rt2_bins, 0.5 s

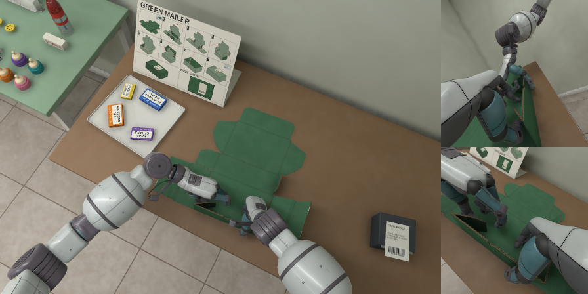R 604 -79 32, -30 16 -94, 95 18 -27, 37, tips 22 18 153, 22 95 154, 8 54 93. L 622 31 60, -4 -44 -89, -17 89 -43, 37, tips 22 -18 142, 22 -98 144, 9 -54 93. Base. Camera 340 -93 1260, 37 14 -92, 37 -93 0

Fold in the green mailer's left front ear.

0 128 129 128 128 128 128 140 127 129 128 128 128 128 128 128 128 130 130 128 128 126 130 177 128 128 128 128 128 128 128 128 128 128 128 128
